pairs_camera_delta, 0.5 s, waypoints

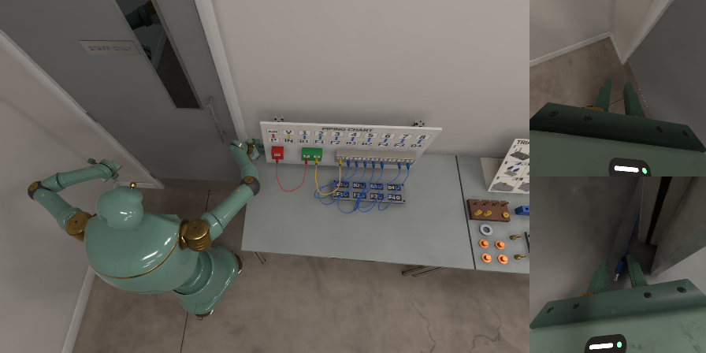R 8 -150 1698, 73 -2 68, 39 83 -40, 32. L -792 -23 1585, -31 5 95, 65 -72 25, 23. Base. Camera 1520, -8 -40 -91

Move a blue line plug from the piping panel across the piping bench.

R: position x=+3 y=+2 z=+8 rotation rx=-0.4 ry=-0.2 rz=-0.1 | L: position x=+0 y=+0 z=+0 | base forward=+0 left=+0 turn_left=+0.0
